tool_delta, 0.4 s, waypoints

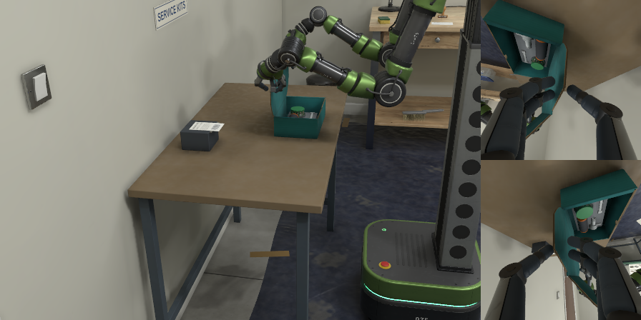R 174 587 2168, -31 76 -57, 88 1 -47, 21, tips 0 -19 146, 12 18 147, -12 18 146. L 85 589 1854, 5 74 68, -100 4 4, 17, tips 0 18 145, 12 -17 146, -12 -16 146. Base. Camera 1596, -2 43 90, 100 4 0

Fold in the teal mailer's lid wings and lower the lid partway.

R500500504500500500501t500500500i500501500m500500500 L500501497498504506504t500501501i500499501m500497500 B500500500
